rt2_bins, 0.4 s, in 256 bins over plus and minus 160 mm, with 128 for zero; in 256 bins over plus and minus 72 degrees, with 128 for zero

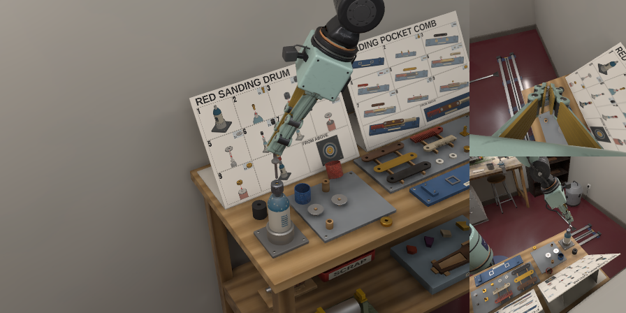R 709 -365 273, 42 -23 -88, -47 -88 0, 6. Camera 1191 562 994, -31 -75 -58, -89 44 -10

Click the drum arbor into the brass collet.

0 128 128 124 128 128 128 254
